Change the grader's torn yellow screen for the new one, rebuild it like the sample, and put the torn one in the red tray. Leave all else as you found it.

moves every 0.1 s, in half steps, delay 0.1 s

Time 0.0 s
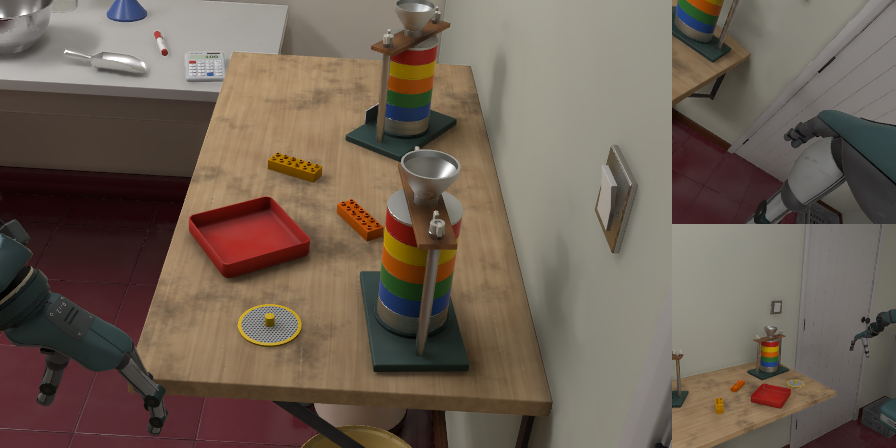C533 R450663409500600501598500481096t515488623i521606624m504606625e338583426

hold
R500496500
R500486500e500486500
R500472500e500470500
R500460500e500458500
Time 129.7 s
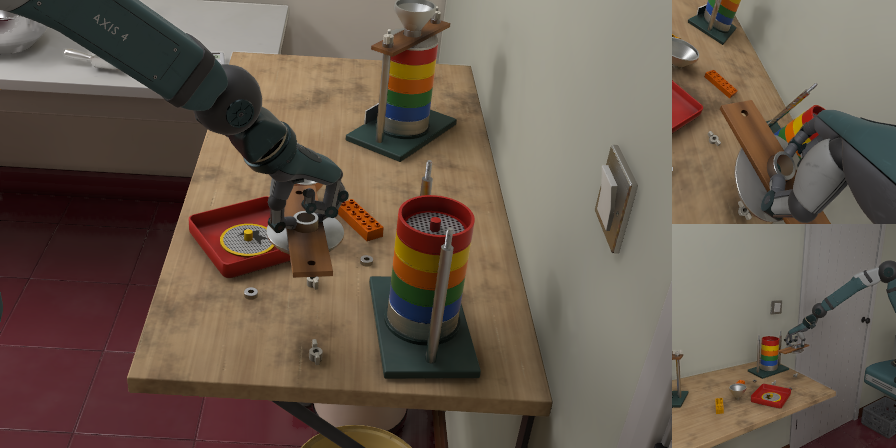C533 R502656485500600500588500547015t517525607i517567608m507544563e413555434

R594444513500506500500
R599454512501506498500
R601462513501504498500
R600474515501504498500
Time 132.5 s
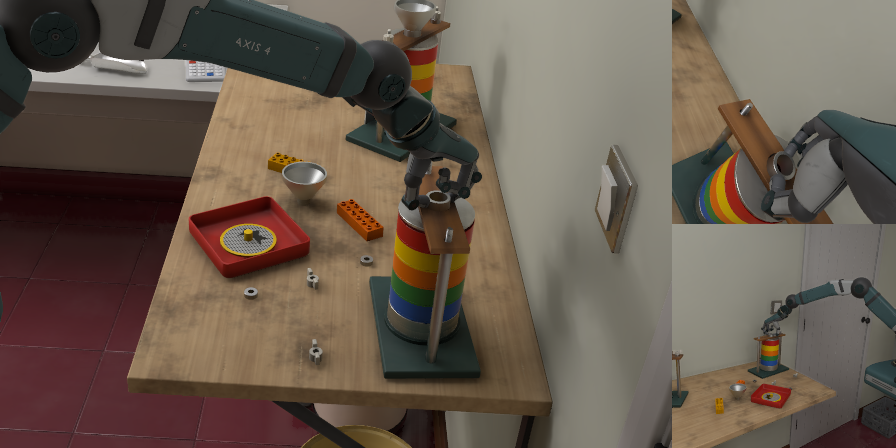C533 R543652491500600500592500539015t517525607i517567608m507544563e439575442

R502500494
R499500493
R495500496
R494500500t498505497m500501500
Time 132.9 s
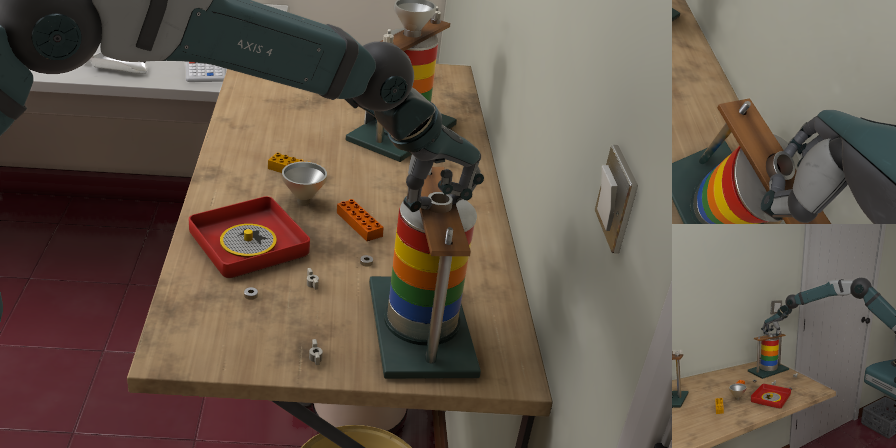C533 R543652490500600500592500539015t517525607i517567608m507544563e440575442

R497502501
R501502503
R502502501
hold
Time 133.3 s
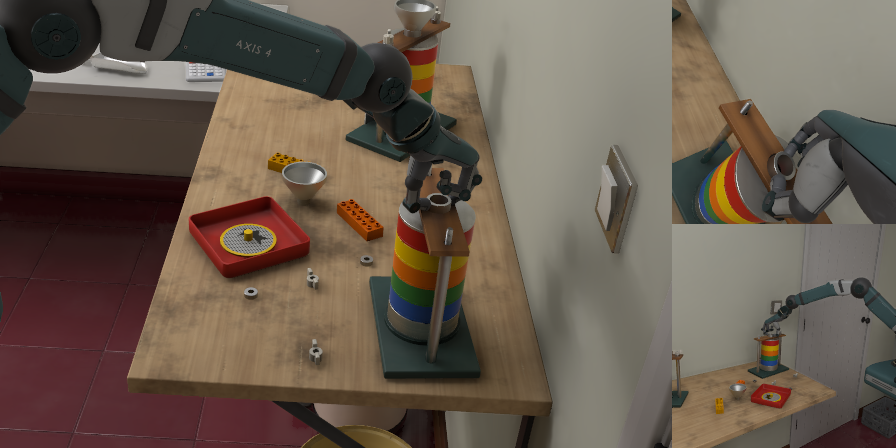C533 R543652490500600500592500539016t516525607i517567608m507545563e440575442

hold
R500502500t500502499i501496499
Rt501500500i500499500
Rt500498500i500502500
Rt499495500i499504500
Rt499492500i499509499m500499503
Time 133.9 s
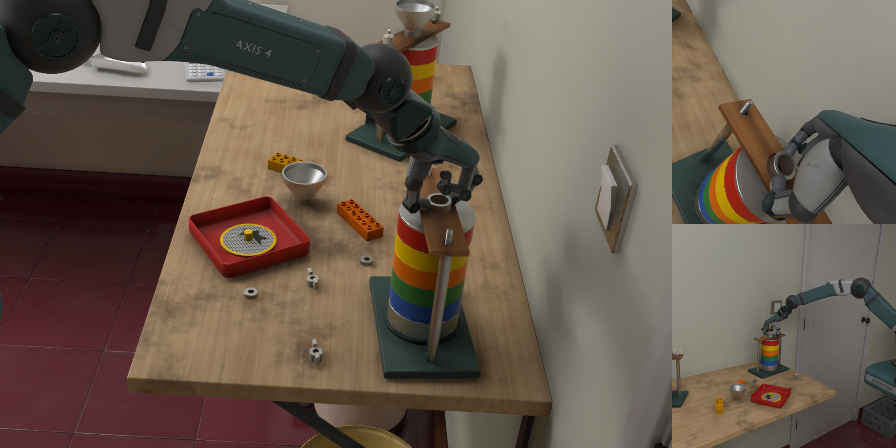C533 R543653490500600500592500539017t516525607i517568608m507545563e440575442

Rt499492500i499509499m500499506
Rt500496500i499508499
Ri499505500m499500506
R500490500i500499500m499500505
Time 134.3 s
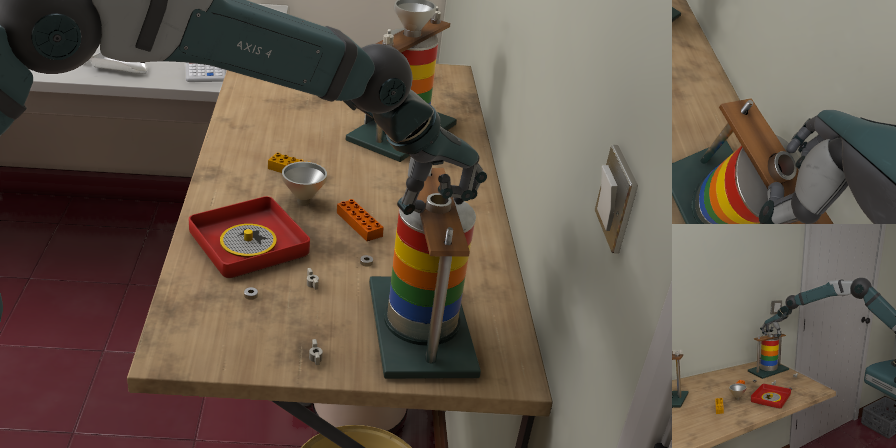C533 R543653490500600500592500539029t515517607i516577607m507544568e440575442

R500474500m500499505
R495460502t500501500
R486456507500498500500t501501500
R467470517500496500500t501505500i500495501
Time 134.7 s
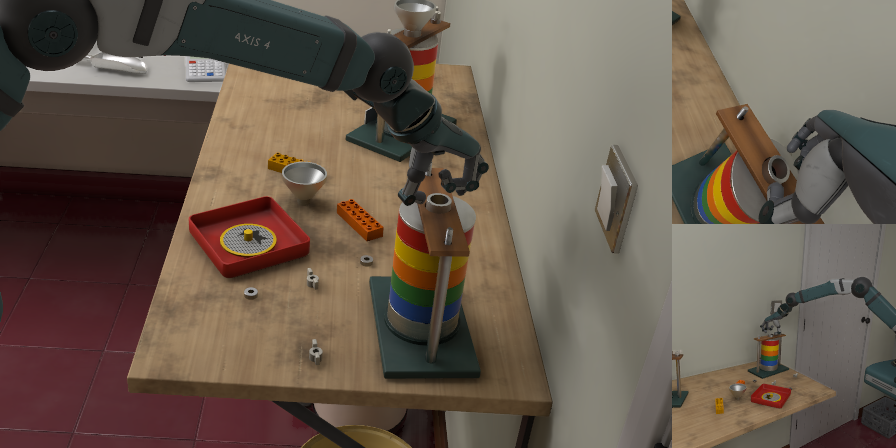C533 R543648491500600500592500539029t515517607i516577607m506543574e439574442

R445494529500492500500t501505500
R427512541500488500500t501505500i501495500
R417524548500486500500i501496500
R422538554500486500500
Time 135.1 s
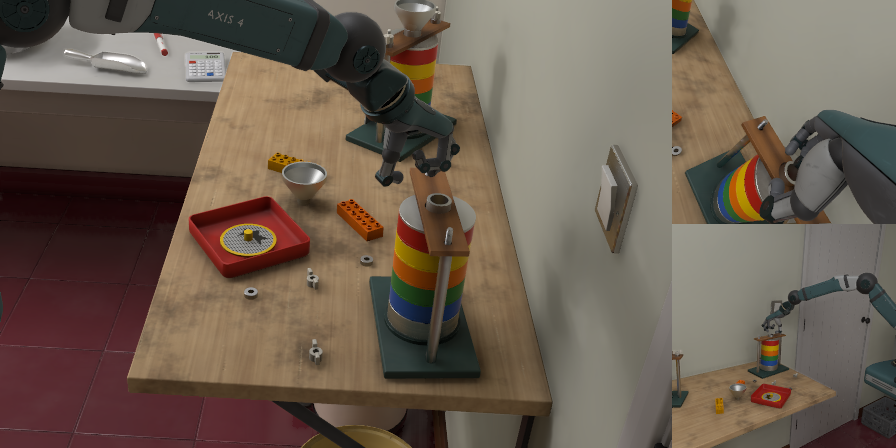C533 R532646496500600500590500544021t517522607i517572608m506543574e432568442

R433554559499486502500i500499500
R453568563499486502500t500499500i500499500
R470578563500488500500t500501499i500497499m500500499
R486584561500490500500t500501500i500500499m500501500
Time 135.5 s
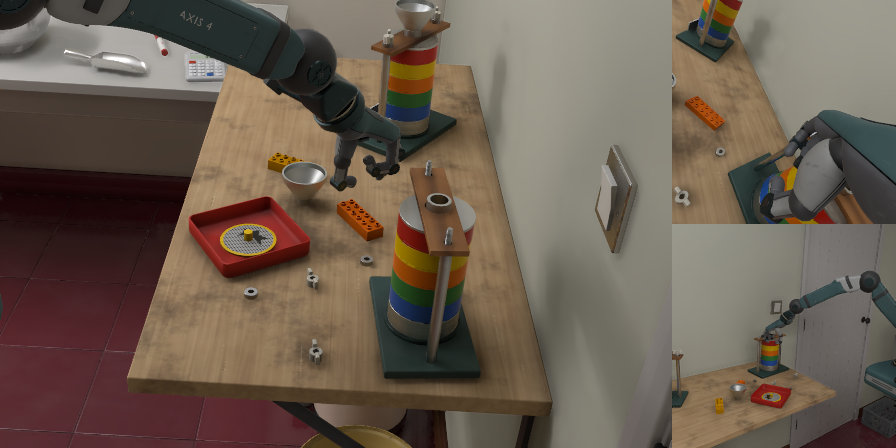C533 R519656508500600500585500553018t517523607i517569608m507543574e428567447

R500588558500494500500i500501500
R515590554502496501500m500500501
R523590548500496500500
R526588543
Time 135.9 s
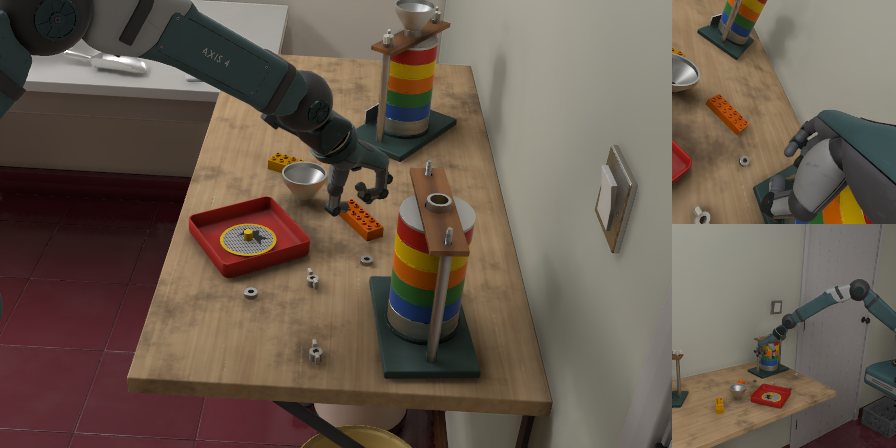C533 R519675520500600500582500558018t517524607i517569608m506544574e435578456

R525584538501498498500
R522574531
R514556519
R505532509501500498500
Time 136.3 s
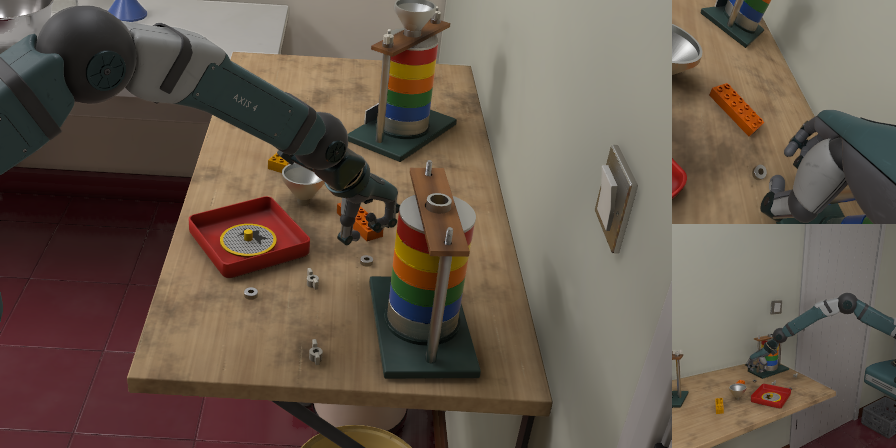C533 R524692528499600500580501560017t517524607i517569608m506543575e443594463

R501512503
hold
hold
R499516497
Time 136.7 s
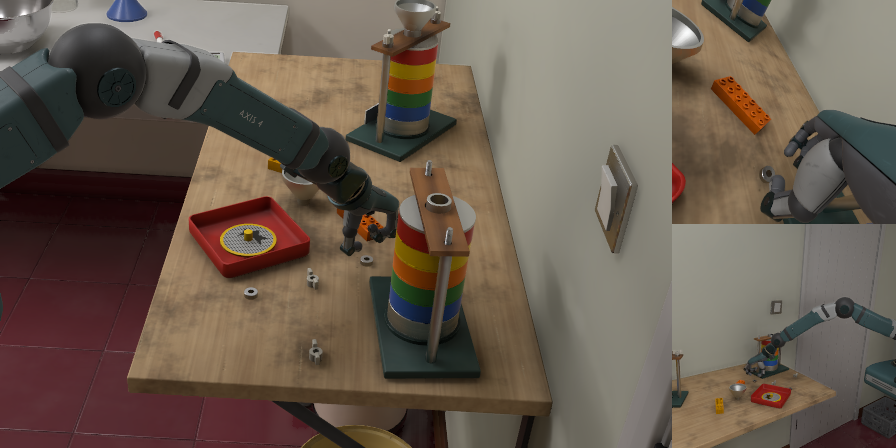C533 R525697529500600500580500560017t517524607i517569608m506543575e444597464

R499534497
R499540497
R500534500t500506500i500494500
R500520500t500507500i500497500
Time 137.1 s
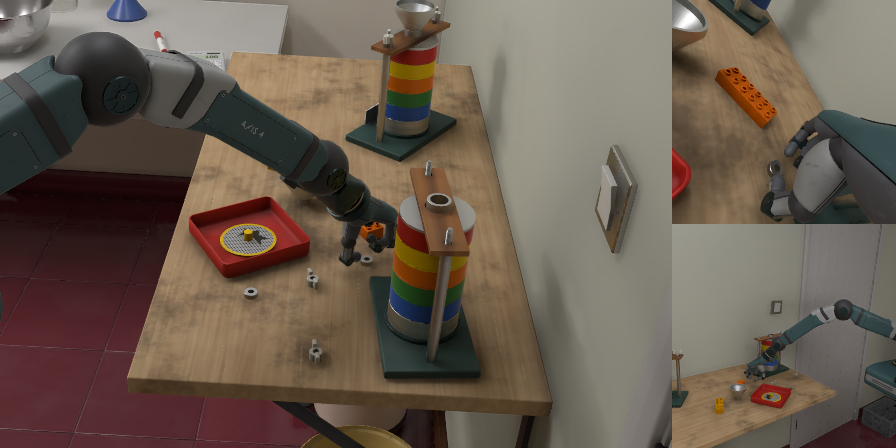C533 R525702529500600500580500560017t517524607i517569608m506543575e445600465

R500510500t500503499i500497499m500500498
R500504500t501507499i501495500m499500500
hold
Rt500503501m500500501
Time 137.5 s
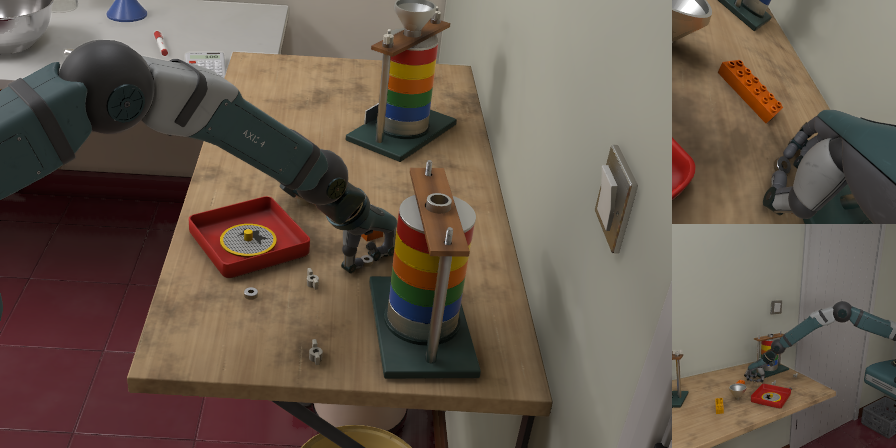C533 R525705529500600500580500560009t517530606i518565607m506543574e446602465

Rt500496500i500499500
Rt500498499i500498499m500500498
Rt500500498i500497498m500500497
Rm500500497
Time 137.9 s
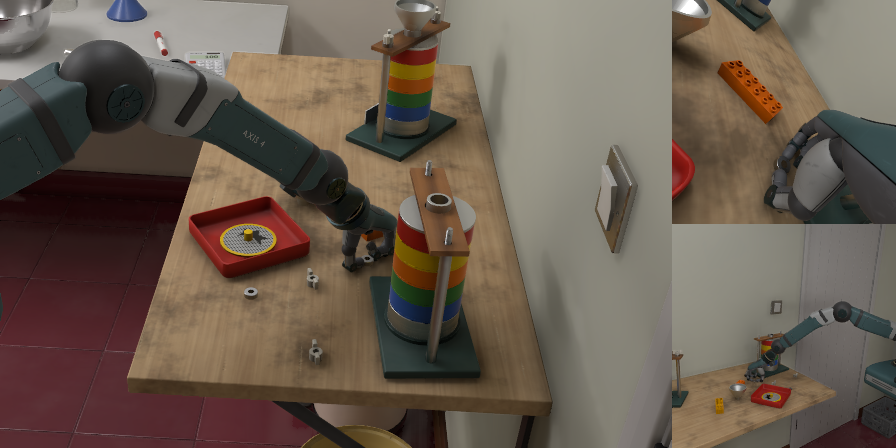C533 R525705529500600500580500560008t517530606i518563607m506543574e446602465

Rt501503499i501496499m500500497
Rm500500497
Rm500500497
R500500500t500503499i500496499m500500497
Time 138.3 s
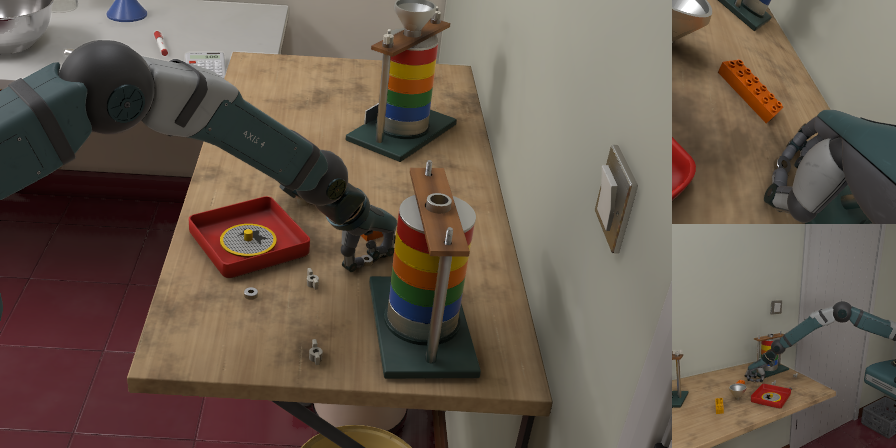C533 R525705529500600500580500560006t518531606i518561607m506543570e446602465

R500488500m500500497
R500472500m500500497
R503442497
R505418493m500501497
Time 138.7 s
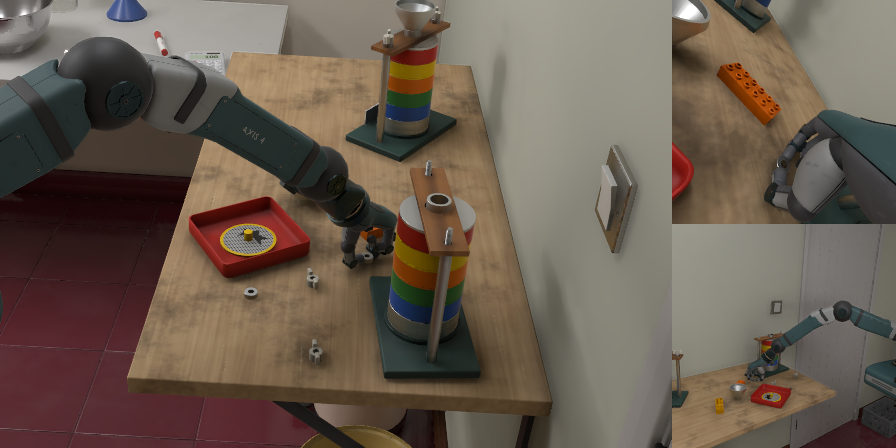C533 R525702529500600500580500560006t518532606i518561607m506543566e445601465

R508398490500502500500
R512392487
R516388487500504500500
R516388487
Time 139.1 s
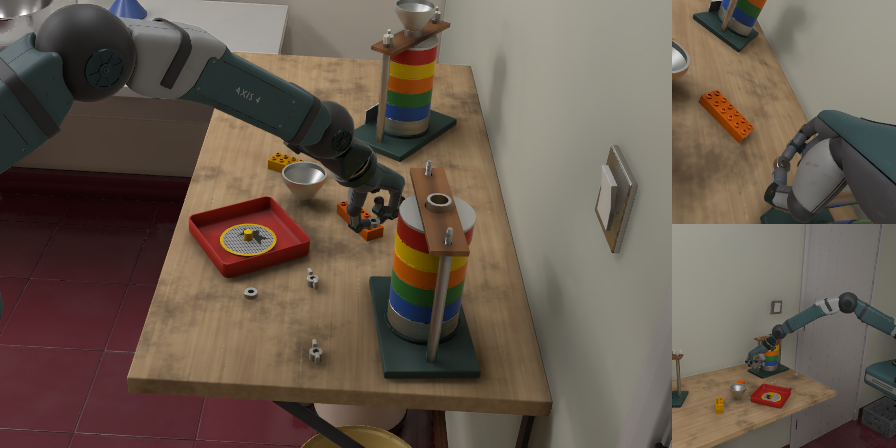C533 R526683527500600500581500559006t518532606i518561607m506544563e442590461

R519390484499504502500
R525392482499504502500
R532398474500506500500
R538404466500508500500
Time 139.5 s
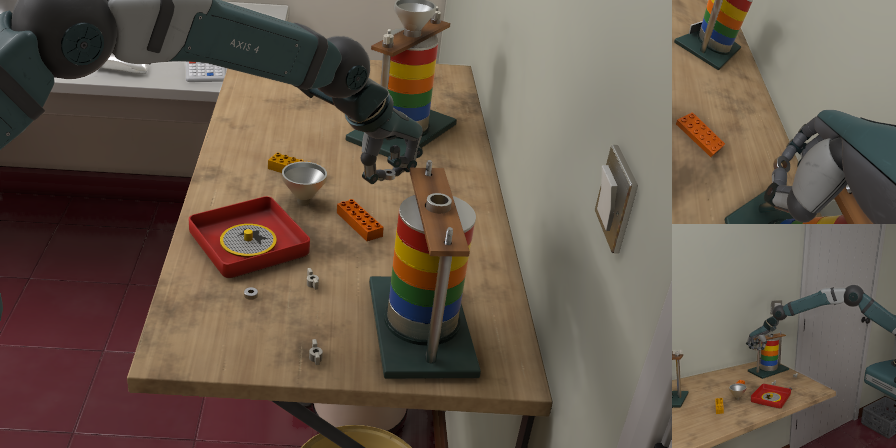C533 R530660524500600500582500557006t518532606i518561607m506544563e439582457

R543424453500510500500
R546446445500510500500
R537478452500508500500
R524504469500506500500
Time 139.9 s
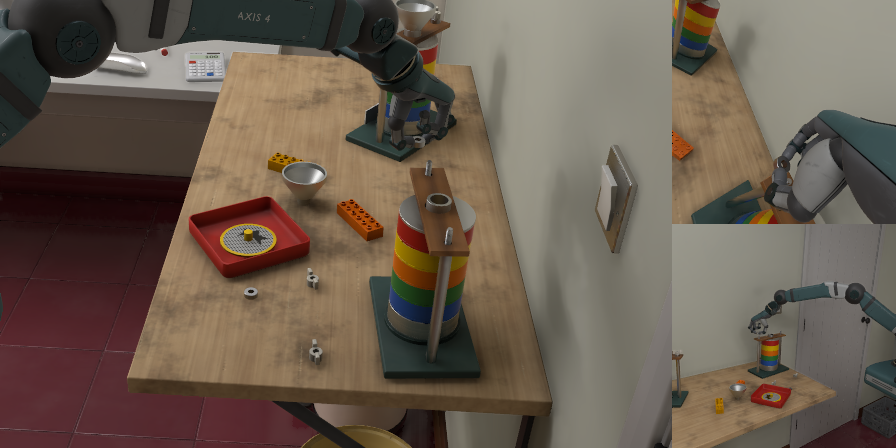C533 R539644515500600500586500551006t518532606i518561607m506544563e440581452

R511510485
hold
hold
hold
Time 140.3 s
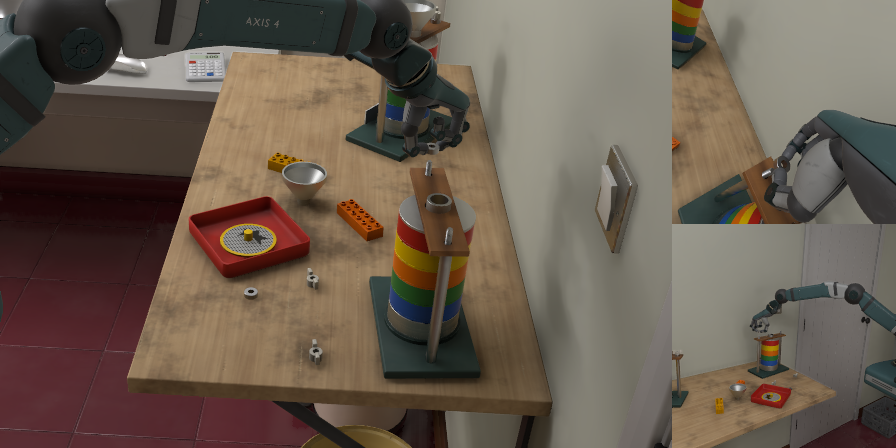C533 R542644511500600500587500549006t518532606i518561607m506544563e441581451

R500512500
R498522499
R498522499
R498516499
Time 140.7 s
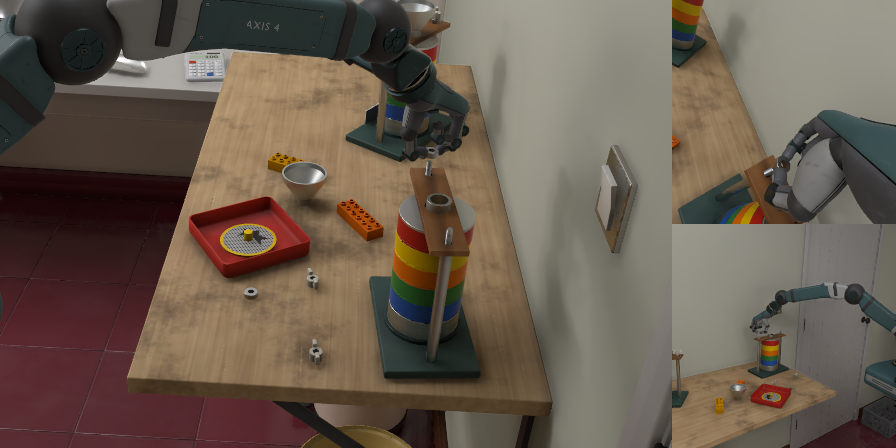C533 R542647511500600500587500549006t518532606i518561607m506544563e442582451

R500516500
R500518500
R500520500
R500520500
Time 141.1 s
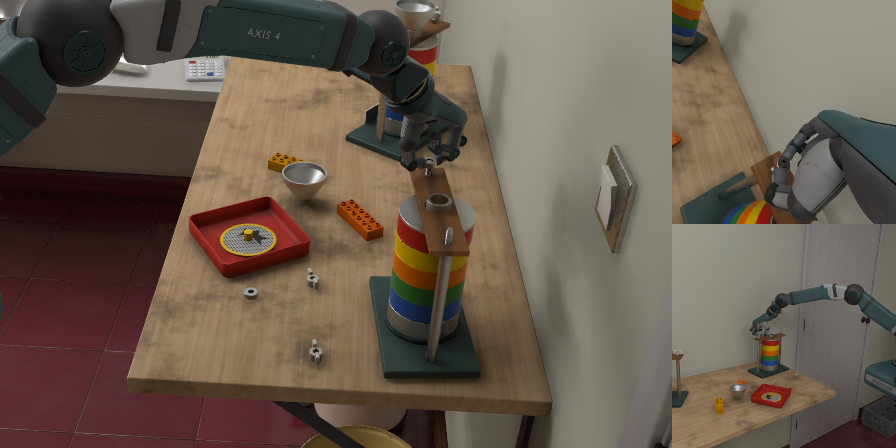C533 R542650511500600500587500549006t518532606i518561607m506544563e442582451

R500512500
hold
hold
hold
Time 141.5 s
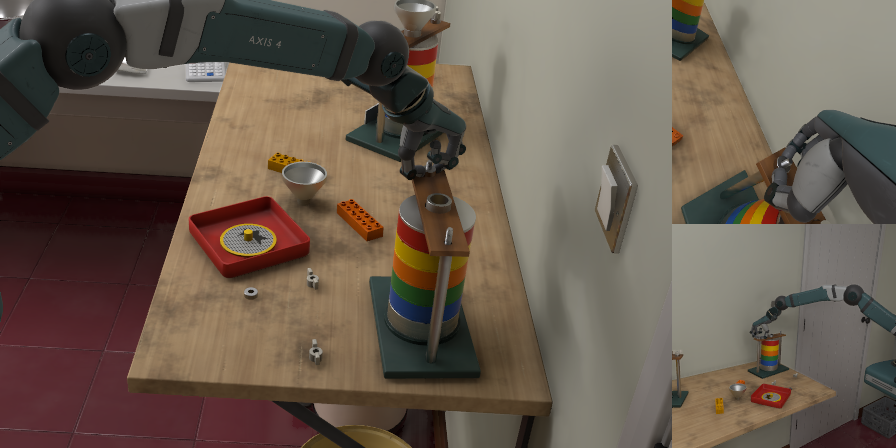C533 R542653511500600500587500549006t518532606i518561607m506544563e442583451

Rt499502499
Rt499501500i500499500
Rt500499500i500501500
Rt501496500i500503500
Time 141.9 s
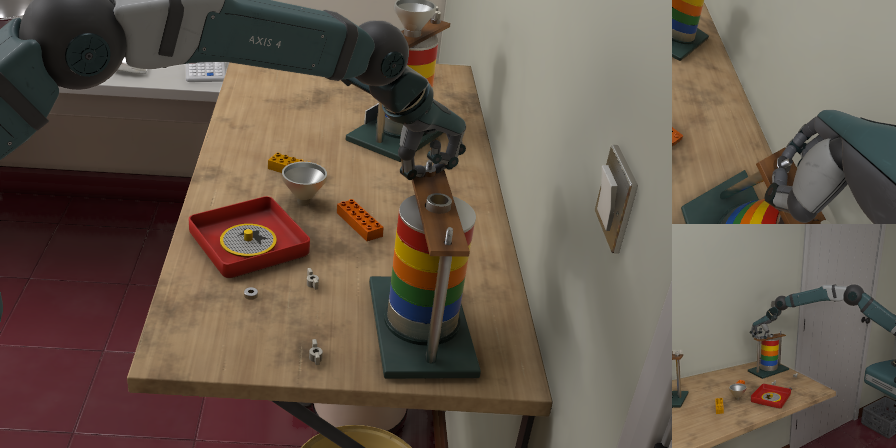C533 R542653511500600500587500549006t518532606i518562608m506544563e442583451

Rt500494500i499505500
Rt499492502i499507500m500499505
Rt499496500m500500506
Rm500500506
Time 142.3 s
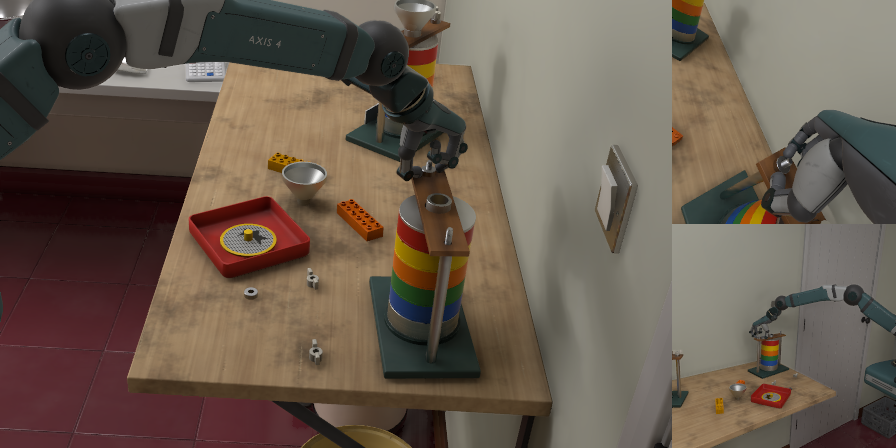C533 R542653511500600500587500549015t518526607i517567608m506544564e442583451

R499498497m500500506
R499484497m500499505
R498468499m500500504
R492458503
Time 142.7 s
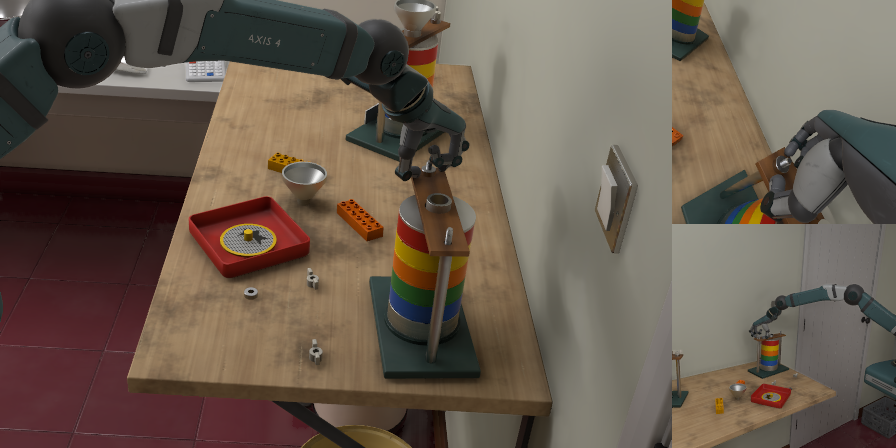C533 R541652511500600500587500549017t517524606i517570608m506543572e442582451

R481462505500498500500
R459484509500496500500
R438510514500492500500
R422532516500490500500
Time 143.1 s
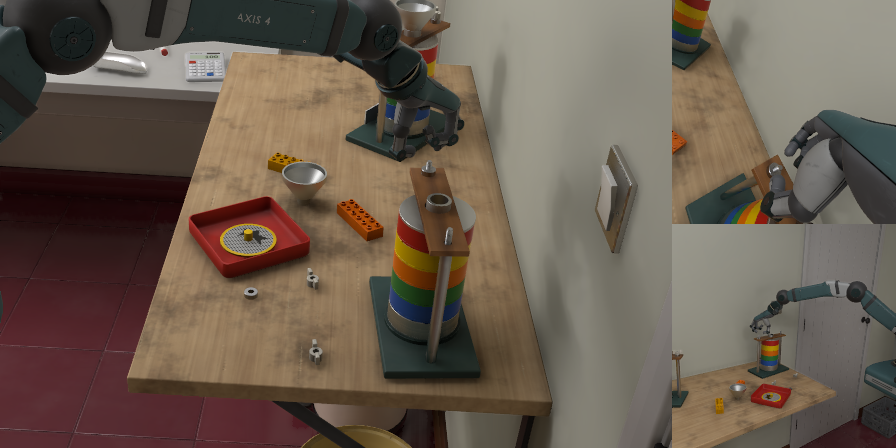C533 R537645512500600500587500550018t517524606i517570608m506544574e439578450

R418546516500490500500
R424564512499492502500
R435578506499494502500
R448590500
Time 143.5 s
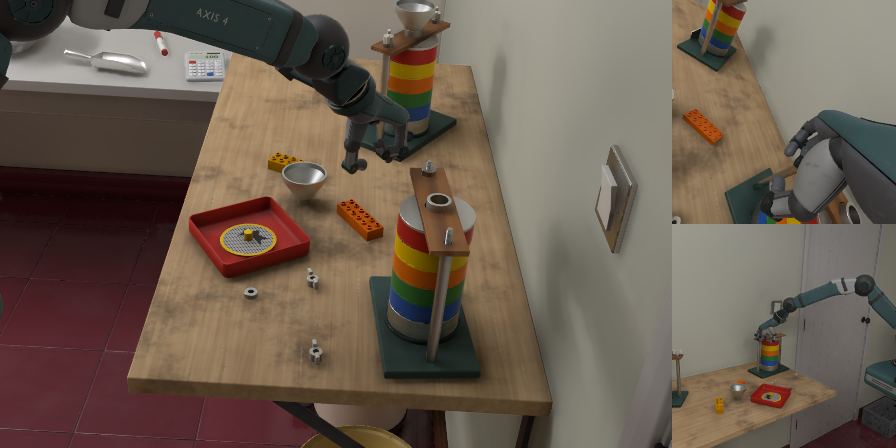C533 R521655515500600500583500556018t517524606i517570608m506544574e431570450

R456594497500496500500
R459598494500496500500
R458596496500496500500
R460592497
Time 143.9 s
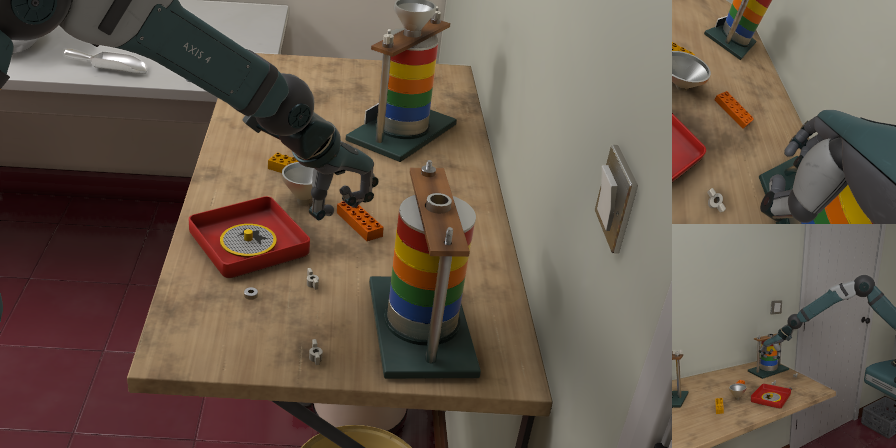C533 R512674515500600500581500558018t517524606i517570608m506544574e431572452

R464582498500496500500
R475566498
R486544498
R494522500
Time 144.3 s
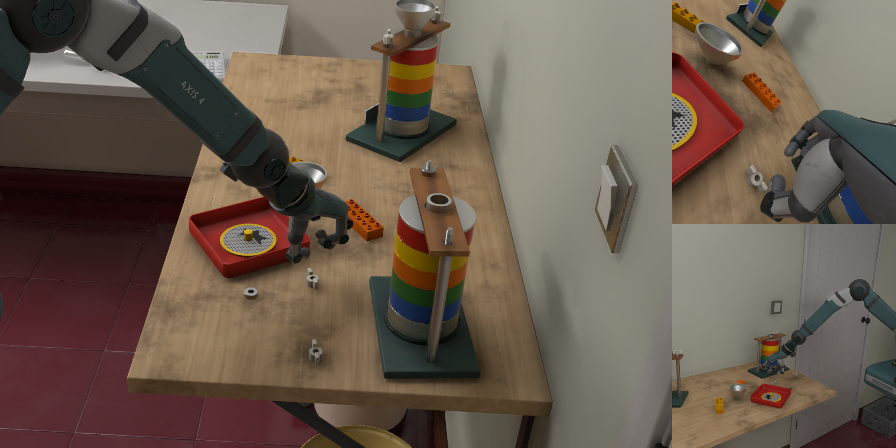C533 R504691514500600500580500560018t517524606i517570608m506544574e433576456

hold
R500500500
hold
R500502500
R500512500
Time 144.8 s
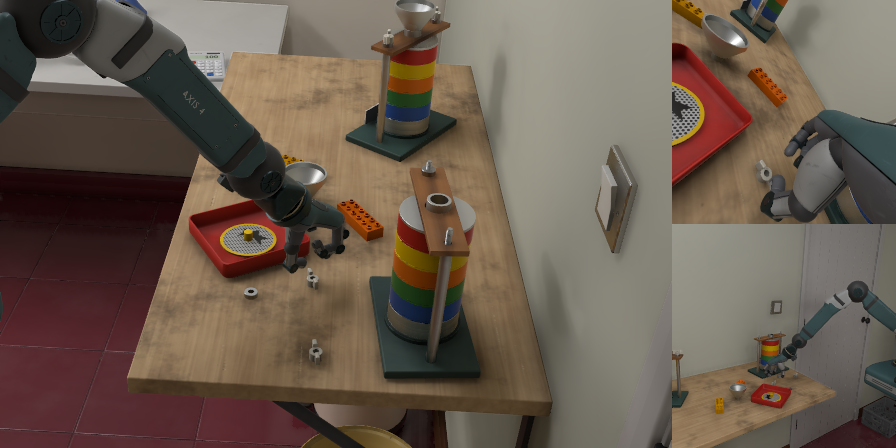C533 R504694514500600500580500560018t517524606i517570608m506544574e434578457

R502524501
R502532501
R500536500
R498530499
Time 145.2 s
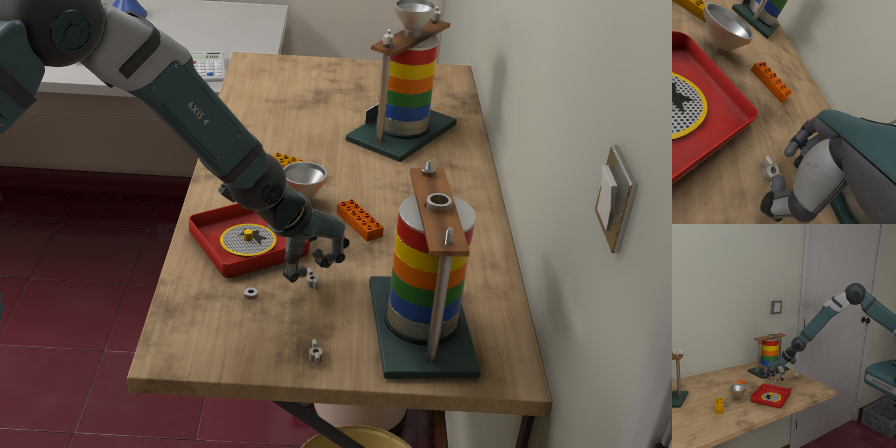C533 R504699514500600500580500560018t517524606i517570608m506544574e436580458

R498522499t500505500i500495500
R500514500
Ri501495500
R500502500i501495500
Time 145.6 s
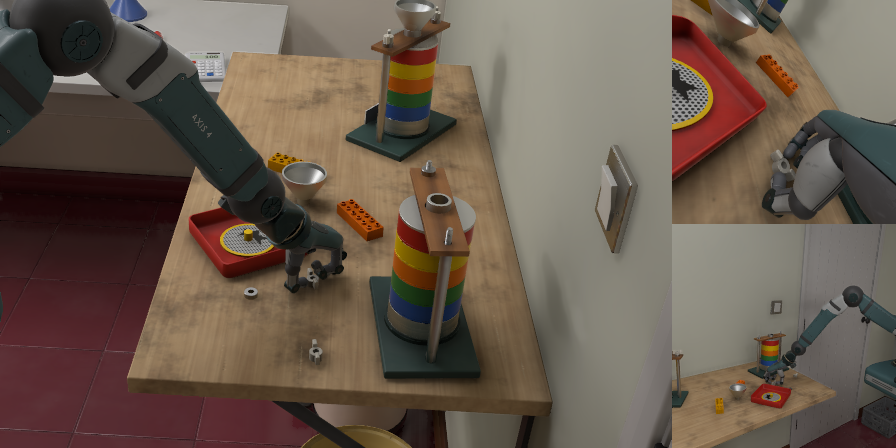C533 R504704514500600500580500560012t517528606i517566608m506544574e438583459

R500502500i500495500
Rt500502500i500495500
Rt500503500i500495500
Rt501504500i501495500
